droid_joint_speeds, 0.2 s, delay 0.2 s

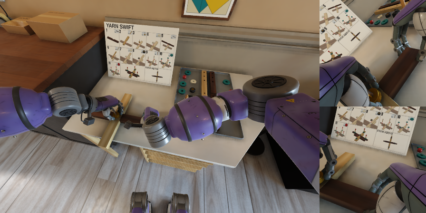R joints 105 16 -113 115 -164 77 -43, 436 91 23, 8 42 -91, 98 -18 0, 35, tips 15 23 124, 21 72 125, 4 73 125, -13 68 122. L joints 105 72 -101 121 50 -36 33, 458 219 41, -1 0 -100, -84 54 1, 26, tips 15 -26 124, 24 -66 125, 6 -68 126, -10 -40 66. Torso joints 329. Base. Head 2 54. Camera 186 2 499, 58 2 -81, 3 -100 0

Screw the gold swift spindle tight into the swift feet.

[0.00, 0.00, 0.00, 0.00, 0.00, 0.00, 0.00, 0.79, 0.000, 0.000, 0.000, 0.000, 0.000, 0.000, -0.002, 0.007, 0.001, 0.000, 0.000, 0.000, 0.01, -0.01, 0.00, -0.01, 0.01, 0.00, 0.02, 0.92, 0.013, -0.083, -0.045, -0.011, 0.039, -0.021, -0.004, 0.077, -0.025, 0.000, -0.002, -0.011, 0.000, 0.000, 0.000, 0.00, 0.00, 0.00]
